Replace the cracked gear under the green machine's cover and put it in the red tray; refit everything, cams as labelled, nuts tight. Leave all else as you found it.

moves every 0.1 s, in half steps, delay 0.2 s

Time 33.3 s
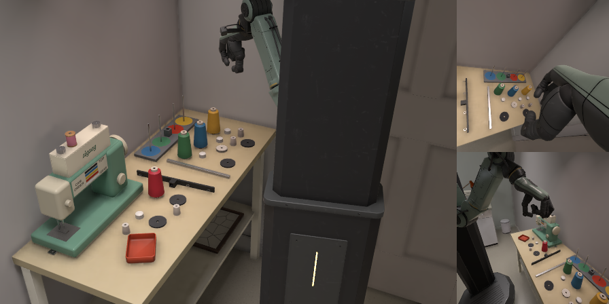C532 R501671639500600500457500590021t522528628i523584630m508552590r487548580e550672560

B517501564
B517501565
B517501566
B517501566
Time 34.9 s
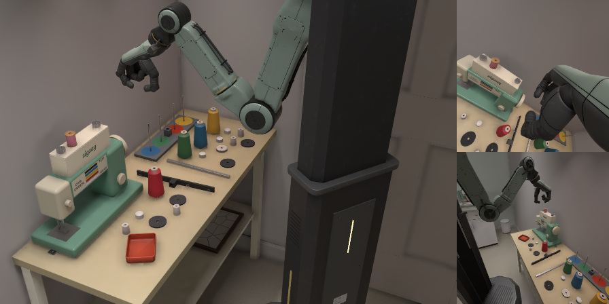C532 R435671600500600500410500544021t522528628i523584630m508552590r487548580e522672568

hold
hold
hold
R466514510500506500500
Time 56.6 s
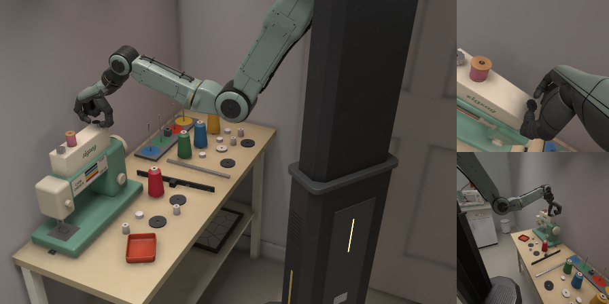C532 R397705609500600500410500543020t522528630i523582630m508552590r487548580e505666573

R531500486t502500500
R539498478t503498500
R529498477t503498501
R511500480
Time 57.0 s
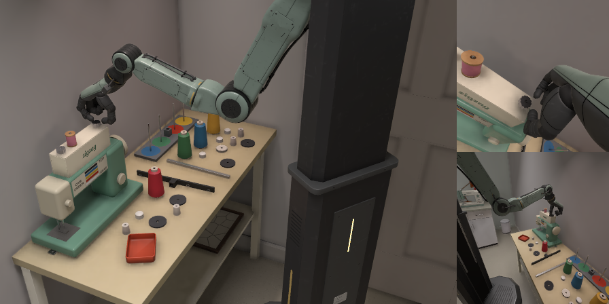C532 R400705611500600500410500543015t519533628i523582630m508552590r487548580e508667573

R493502483
R485504484
R485502479
R493502475i501497499
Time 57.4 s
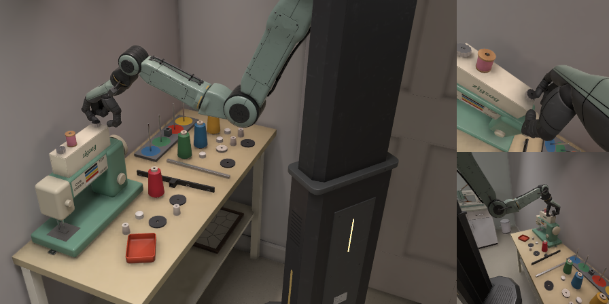C532 R403705608500600500410500543018t522531629i522584631m508552590r487548580e511669571

R500500473i501496499
R503502476i501494499
R495502485i501492499
R486500494i501492498
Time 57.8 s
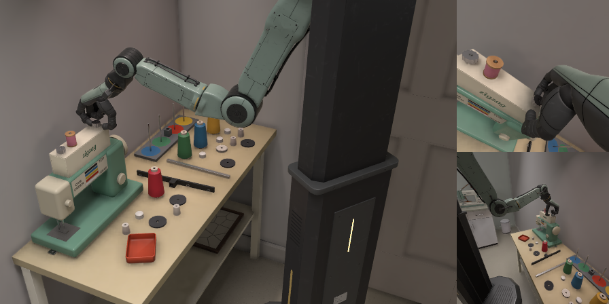C532 R400705603500600500410500543020t522531629i522587631m508552590r487548580e510668570

R473500508
R464500519i500500499
R472500525i499503501
R488500522
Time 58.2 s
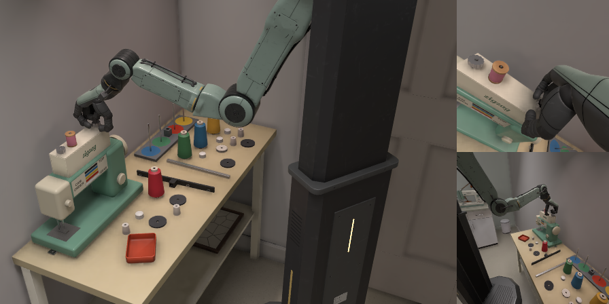C532 R397705601500600500410500543016t522531629i524578630m508552590r487548580e507667570

R498498513
Ri500501500
Rt496502498
R498502509t495503498
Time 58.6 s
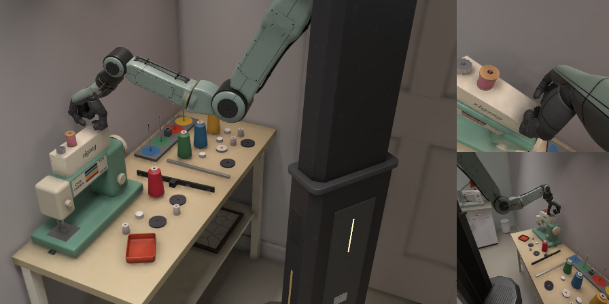C532 R394705605500600500410500543019t526529630i523581631m508552590r487548580e503665572

Rt494503498
R506500513
R514500519t493504498
R514500525
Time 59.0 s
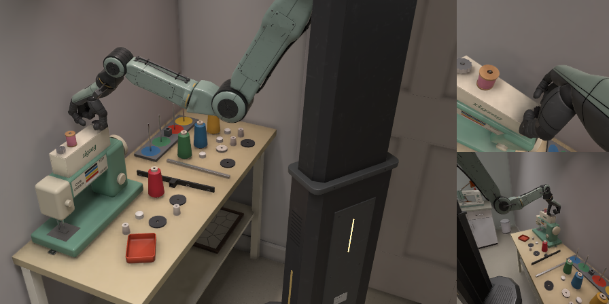C532 R394705605500600500410500543019t525529629i523582630m508552590r487548580e503665572

R509498531t492504498
R500498534t493505497
R492500529t496505497
R500502515t500504498
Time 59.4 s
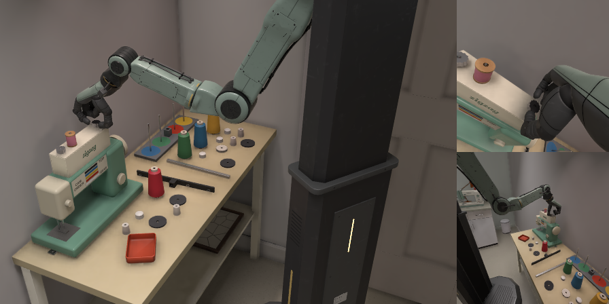C532 R397705608500600500410500543019t521529629i523582630m508552590r487548580e505666573

R516500499t503500501
R534498488t505498502
R540498482t504497502
R527498479
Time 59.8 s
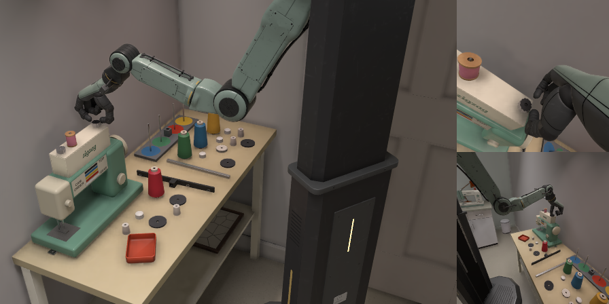C532 R397705612500600500410500543014t518534627i523582630m508552590r487548580e506666574

R508502479
R493502483
R487502483
R487502479
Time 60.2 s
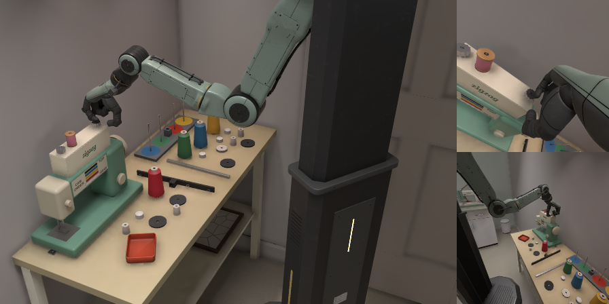C532 R403705608500600500410500543018t522531629i523583631m508552590r487548580e511669571

R493502475i501497499
R498502473i501496499
R503502476i501494499
R497502482i501493498
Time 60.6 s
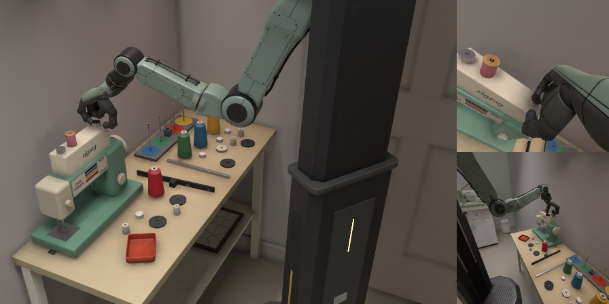C532 R401705605500600500410500543019t522531629i522586631m508552590r487548580e510668571

R486500494i501493498
R472500511i500495499
R463500522i499500500
R473500523i499502501
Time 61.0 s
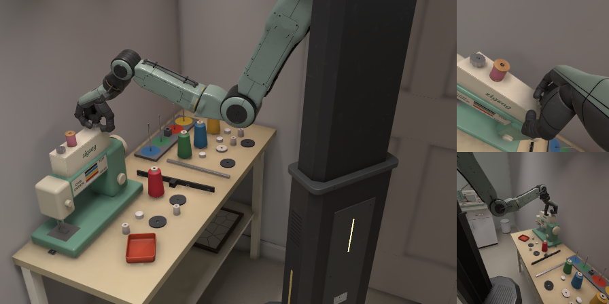C532 R399705601500600500410500543017t522530629i523580630m508552590r487548580e509668570

R490500522i500503501
R506498519
R512498519i500501500
R512502526t496502499
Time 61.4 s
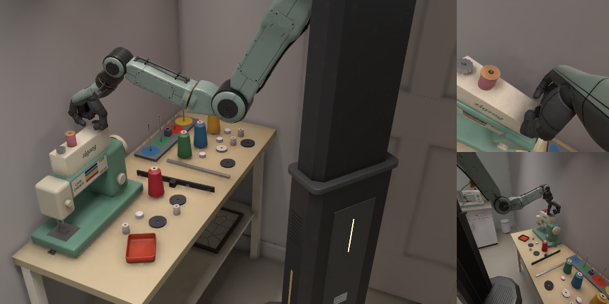C532 R394705605501600500410501543018t525529629i523581630m508552590r487548580e503665572

R509502529t495503499
R501500531t494504498
R494500529t494505497
R500500521t497505497
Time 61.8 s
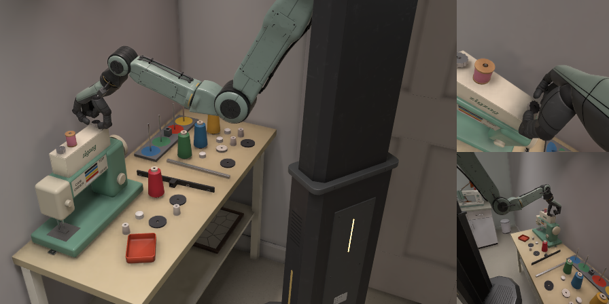C532 R397705608500600500410500543021t525527630i523582630m508552590r487548580e505666573

R514500504t500504498
R531498486t502500500
R539498478t503499501
R529498477
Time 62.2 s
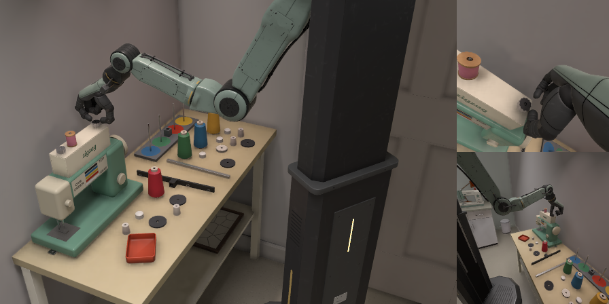C532 R397705612500600500410500543016t519532627i523582630m508552590r487548580e506666574

R511502480t501499501
R494502485
R483502484
R478502488
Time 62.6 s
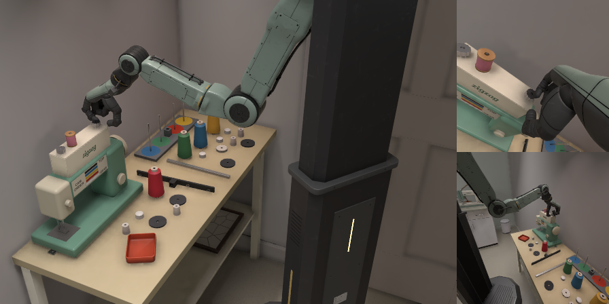C532 R403705608500600500410500543018t522531628i522584631m508552590r487548580e511669571

R477500494i500497499
R485498500
R495500504i500499500
hold
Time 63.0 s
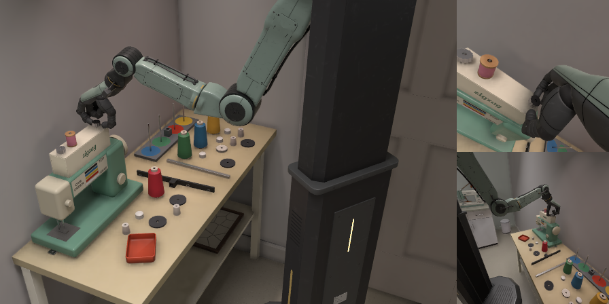C532 R399705606500600500410500543017t522531629i523582630m508552590r487548580e508667571

R501500504i500501500
hold
R500498500
R500496500t500502500i500498500
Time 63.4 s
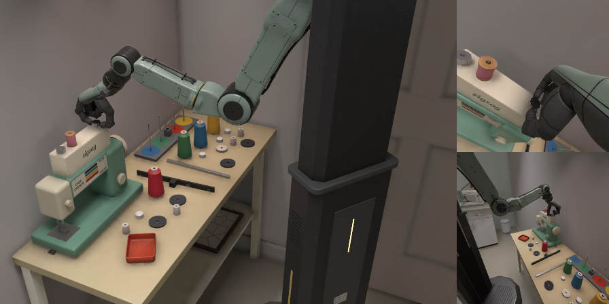C532 R398705607500600500410500543017t522531629i523582630m508552590r487548580e507667572

R500496500t500505500i500495500
hold
Ri500495500
R499500498t500497500i500495500
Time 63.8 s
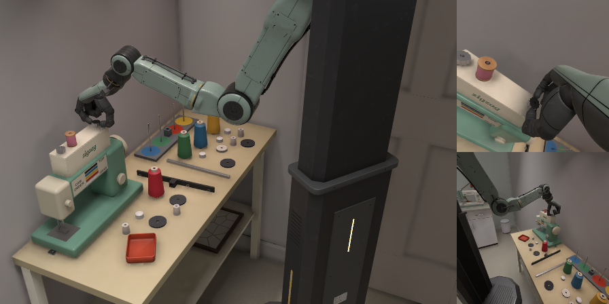C532 R398704607500600500410500543015t522533629i523580630m508552590r487548580e507667572

Rt500500499i500498499m500500499
Rt501505497i501495497m500500497r500501497
Rt502510496i502491495m500499496r500500496
R500498500500496500500m500500496
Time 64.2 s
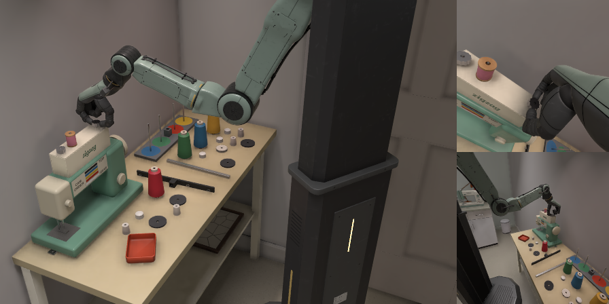C532 R398704606500600500410500543012t522533629i523576631m508552590r487548580e507667572

R500498500500480500500t501511496i502490496m500500496r500500497
R500498500500464500500m500500496r500500497
R498498501500456500500i502489496m500500496r500500497
R498498501500458500500m500500496r500501497
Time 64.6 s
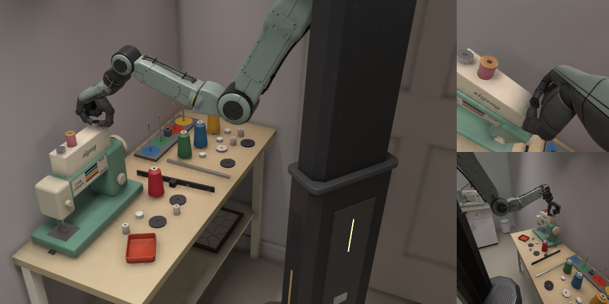C532 R398705606500600500407500537008t523536628i524575629m508552585r487548575e507667573

R500494500500474500500m500500496r500501497
R500492500
R500490500m500501497r500501497
R500490500
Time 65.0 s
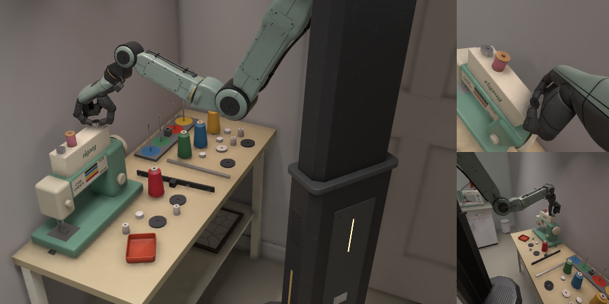C532 R398704607500600501400500509008t522536628i525575630m508552580r487549572e506666576

hold
Ri501489495m500501499r500501498
hold
hold
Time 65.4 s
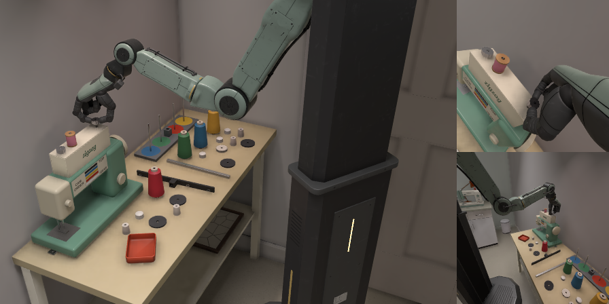C532 R398702606500600501400500509008t522536628i525575630m508553577r486550569e505666576

R502484499
R503472503
R508474521
R517486537
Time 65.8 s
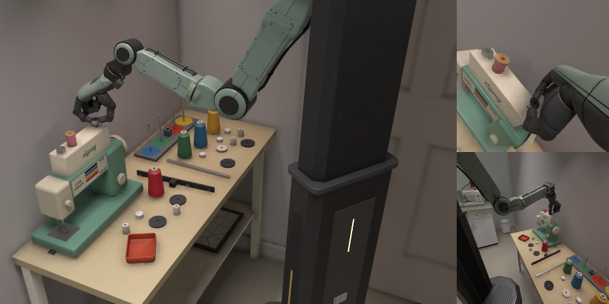C532 R398701606500600500400500509009t522536628i524575630m508554576r486551567e505666576

R521500548
R523518548
R514538527
R504552507
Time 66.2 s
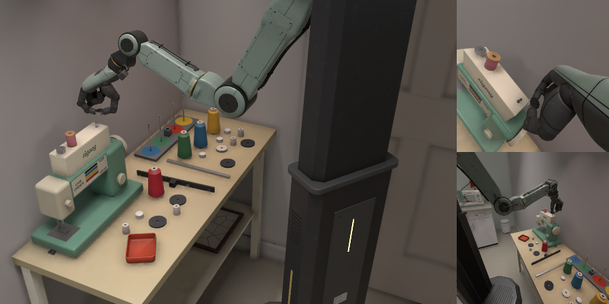C532 R401698614500600500400500509009t522536628i524575630m508554576r486551567e506665579

R500556500
R500558500
R500558500
R502556499
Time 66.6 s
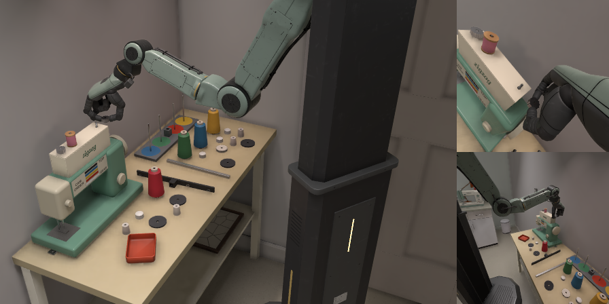C532 R403708617501600500400501509009t522536628i524575630m508554576r486551567e508666580

R502546499
R500534500
R500516500
hold
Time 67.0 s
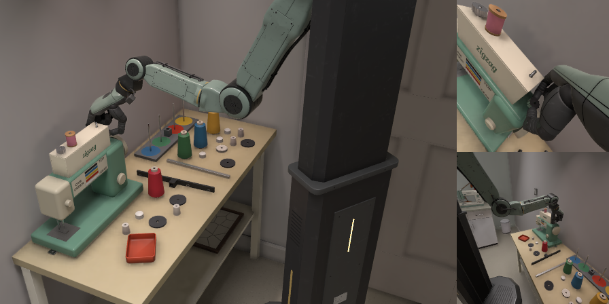C532 R403720617501600500400501509009t522536628i524575630m508554576r486551567e509667579

hold
R500500500t500505499i501494498
Rt500500499i500499500
Rt500499500i500501500
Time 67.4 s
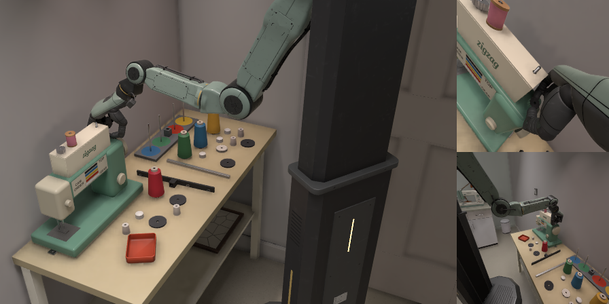C532 R403723617500600500400500509009t522536628i524575630m508554576r486551567e509667579

hold
Rt500499500i500501499
Rt500498500
Rt500494500i499505500m500500501r500500501
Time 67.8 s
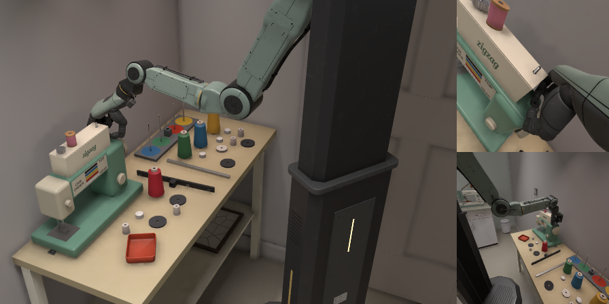C532 R403723617500600500400500509011t522535628i524577630m508554576r486551567e509667579

Rt500491502i499509500m500499506r500498506
Rt500494500i499507500m500500507
Rt500498500m500500507r500499506
R500494500t500501499m500500507r500499507
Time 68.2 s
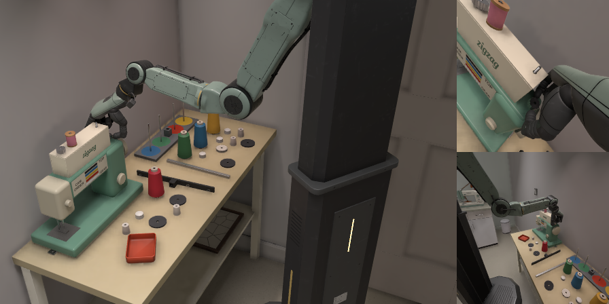C532 R403723617500600500400500509021t522528629i523583630m508553580r487550570e509667579

R500482500m500499506r500499506
R500474500t500501500
R500472500m500500502r500500502
R500480500m500500501
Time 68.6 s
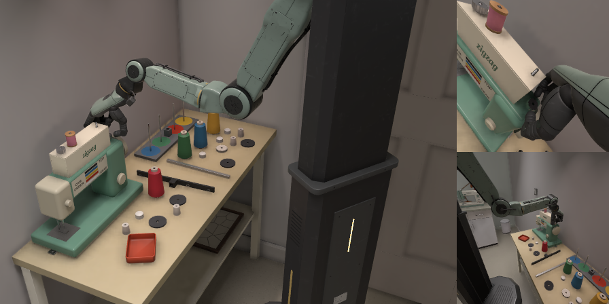C532 R403720617500600500400500509022t522528628i522585630m508553588r487548578e509667579

R500490500
hold
hold
R500470500
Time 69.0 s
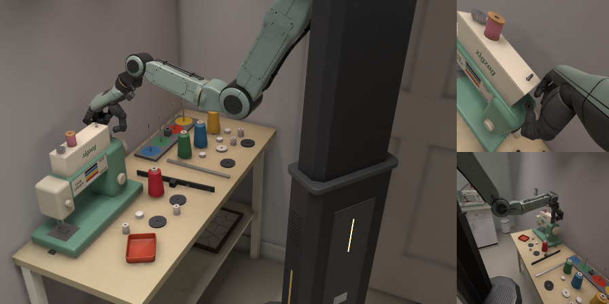C532 R403717617500600501400500509022t522528628i522585630m508552589r487548580e509667579

R500440500
R500428500
R500430500
R500432500
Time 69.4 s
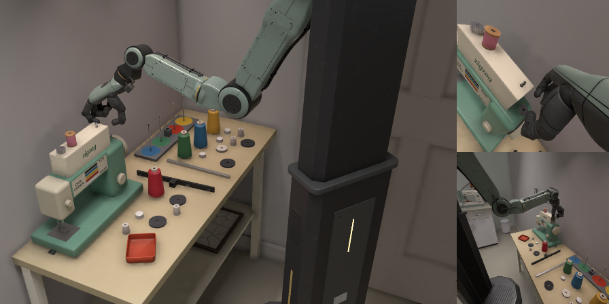C532 R403708617500600501400500509022t522528628i522585630m508552589r487548580e508666579

R496434495500502500500
R488446472503512497500
R476462447508526493500
R468482426512534492500
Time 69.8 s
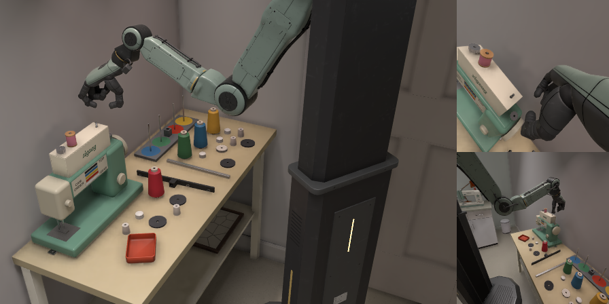C532 R402693616500600501401500512022t522528628i522585630m508552589r487548580e506665580

R463494417513536494500
R463500417515538494500
R463500417514538492500
R461500420514538492500
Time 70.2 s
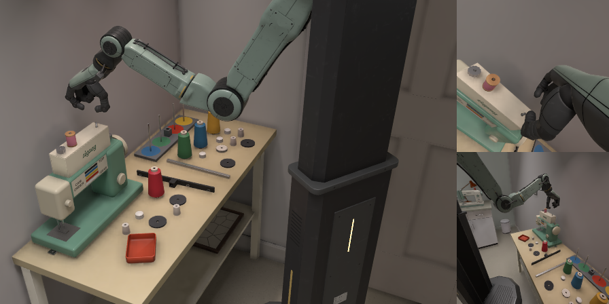C532 R395690600506599509407503537022t522528628i522585630m508552589r487548580e500664572

R461500420515538494500
R463500419513536494500
R464502423512534492500
R470512436511530495500
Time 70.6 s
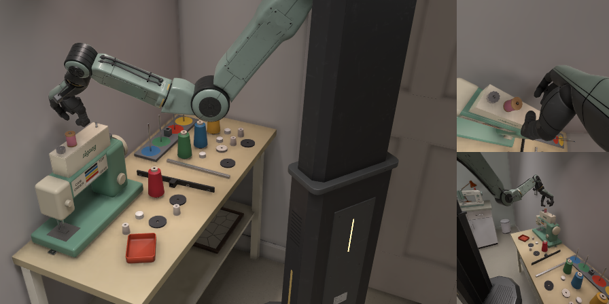C532 R387690582516597516422502563022t522528628i522585630m508552589r487548580e489658560

R477524452509522495500
R488538474503512497500
R497544490500504500500
R502532501
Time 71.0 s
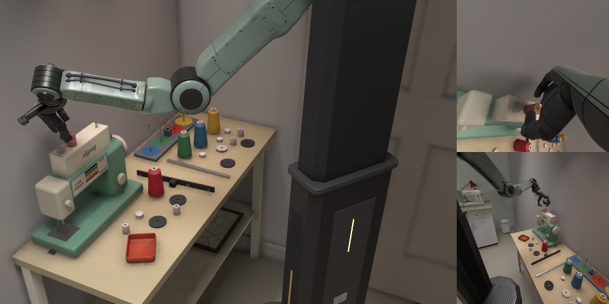C532 R382693570524595520437500577022t522528628i522585630m508552589r487548580e476647550

hold
hold
R500500500
R500502500
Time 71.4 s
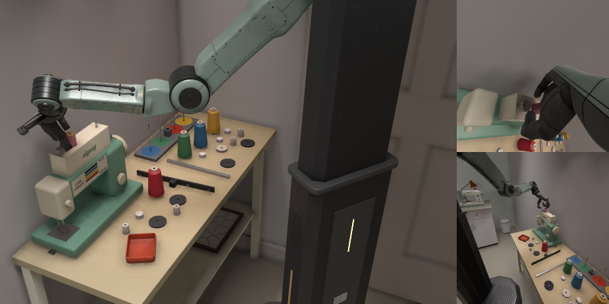C532 R382699569524595519438500578022t522528628i522585630m508552589r487548580e475646549

R500510500
R502520499
R502526499
R499526498
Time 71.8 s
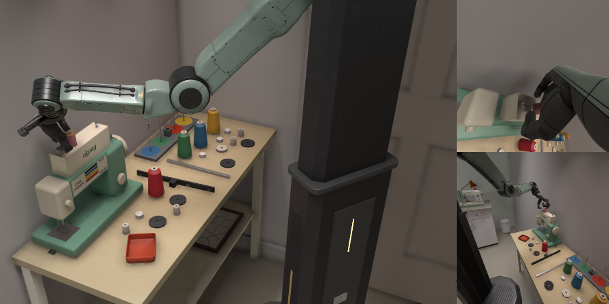C532 R382700569524595519437500578022t522528628i522585630m508552589r487548580e475646549

R499516498
hold
hold
R501500502500502500500
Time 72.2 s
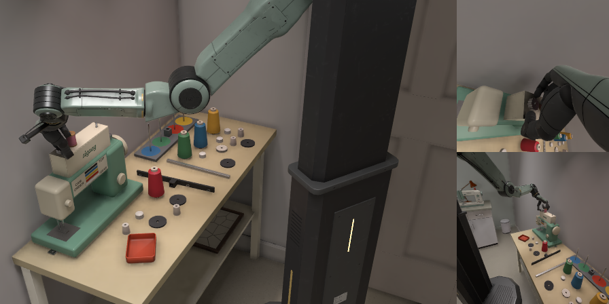C532 R382705569524595519437500578022t522528628i522585630m508552589r487548580e475646549

R500500500500504500500t500501500i500499500
Rt500505500i500495500
Rt500508500i501492500
Rt500511500i501490501
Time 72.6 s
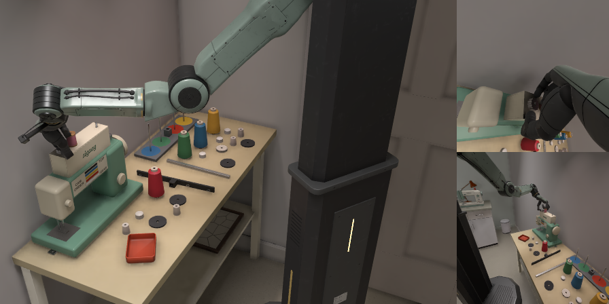C532 R382705569525595519439500579021t522528628i523584630m508552589r487548580e475646549

Ri500496500
Rt500494500i500495500
Rt501503497i502491496m500500498r500500499
Rt502514492i504482490m500500496r500500496
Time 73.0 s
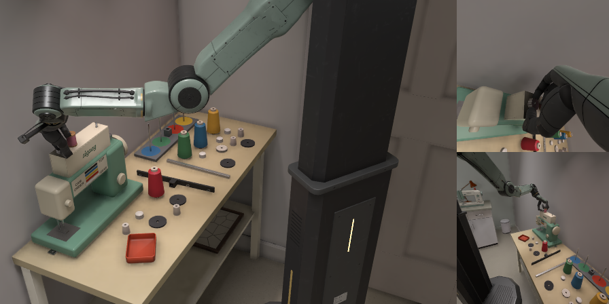C532 R382705569525595519439500579010t522536630i523577631m508552589r487548580e475646549

R500502500500496500500t503524488i505477485
R501500498500480500500i504479487m500500496r500500496
R499500498500462500500t503526487i504476486m500500496r500500497
R500500500498454501500i505475486m500500496r500500497
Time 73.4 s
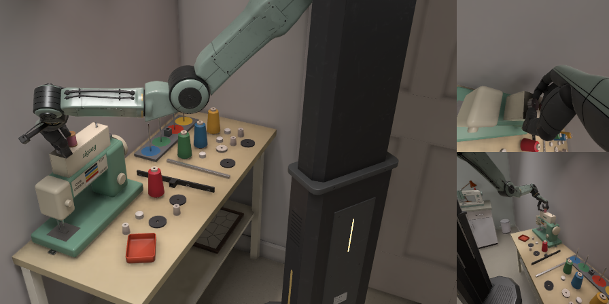C532 R382705569524595520436500577009t522535628i525574629m508553586r487548576e475646549

R502500499498452501500m500500496r500501497
R500500500500452500500m500500496r500501497
R500500500500452500500t502523488i505476486r500501497
R502500499500452500500m500500497r500501497
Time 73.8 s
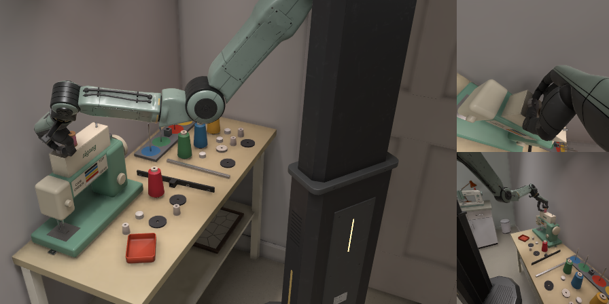C532 R381705569516595527414500551008t523536628i524574630m508553581r487549572e485655552

R500500500500456500500t502522489i505477487m500501497r500501497
R500500500498474501500t502521489i505478487
R502500501498492501500t502520490i505478488r500501498
Rr500501499
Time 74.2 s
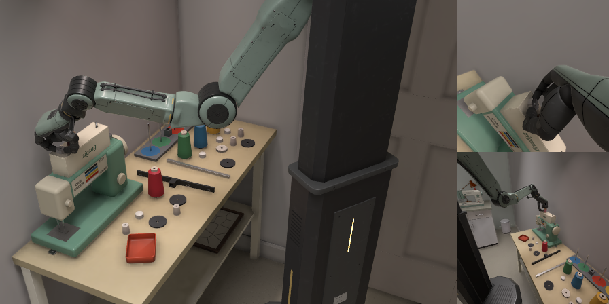C532 R381705569505595531402499519008t523536628i524574630m508553577r487550569e493660555

hold
R501500502
Ri504479488
Rt500510496i502489495
